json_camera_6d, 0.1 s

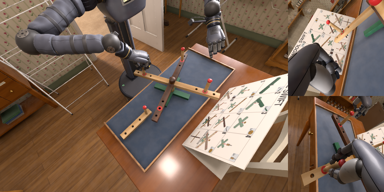R -4 -152 689, 17 53 83, 96 -29 -1, 7, tips 15 33 125, 23 56 126, 6 55 126, -10 43 56, -22 42 51. L 360 -214 681, 32 75 58, 25 -66 71, 0, tips 21 -44 80, 18 -48 124, 6 -44 75, -10 -40 67, -22 -39 60. Base. Camera 659, -14 -51 -85
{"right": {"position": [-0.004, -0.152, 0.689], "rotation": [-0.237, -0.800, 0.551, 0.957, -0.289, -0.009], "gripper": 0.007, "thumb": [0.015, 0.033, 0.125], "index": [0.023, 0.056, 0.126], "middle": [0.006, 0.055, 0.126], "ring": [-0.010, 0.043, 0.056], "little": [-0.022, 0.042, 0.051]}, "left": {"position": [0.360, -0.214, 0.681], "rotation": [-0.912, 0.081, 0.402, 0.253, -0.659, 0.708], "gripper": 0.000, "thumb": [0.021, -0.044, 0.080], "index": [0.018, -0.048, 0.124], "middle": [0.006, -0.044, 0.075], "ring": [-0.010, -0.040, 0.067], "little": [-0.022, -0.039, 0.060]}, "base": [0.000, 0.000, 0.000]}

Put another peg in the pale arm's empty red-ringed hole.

{"right": {"position": [-0.004, -0.152, 0.689], "rotation": [-0.237, -0.800, 0.551, 0.957, -0.289, -0.009], "gripper": 0.000, "thumb": [0.015, 0.040, 0.123], "index": [0.023, 0.053, 0.125], "middle": [0.006, 0.052, 0.125], "ring": [-0.010, 0.043, 0.056], "little": [-0.022, 0.042, 0.052]}, "left": {"position": [0.360, -0.214, 0.681], "rotation": [-0.912, 0.081, 0.402, 0.253, -0.659, 0.708], "gripper": 0.000, "thumb": [0.021, -0.044, 0.080], "index": [0.017, -0.047, 0.124], "middle": [0.006, -0.043, 0.075], "ring": [-0.010, -0.040, 0.066], "little": [-0.022, -0.039, 0.060]}, "base": [0.000, 0.000, 0.000]}
